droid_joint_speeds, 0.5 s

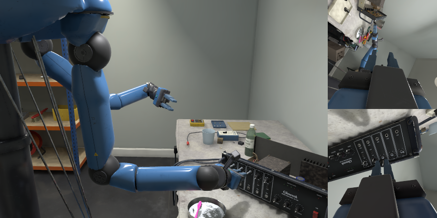R joints 46 -3 97 62 -53 119, 520 -450 878, 94 4 -34, 1 99 13, 13. L joints 0 36 62 82 -101 24, 606 3 1038, -17 -97 -17, 27 -21 94, 34. Torso joints 673. Base. Camera -277 -909 1393, 65 71 -28, 74 -67 0

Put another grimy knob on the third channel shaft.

[-0.11, 0.12, -0.15, -0.02, 0.09, 0.02, 1.00, 0.00, 0.00, 0.01, 0.00, 0.00, 0.00, 0.64, 0.000, 0.000, 0.000, 0.000]
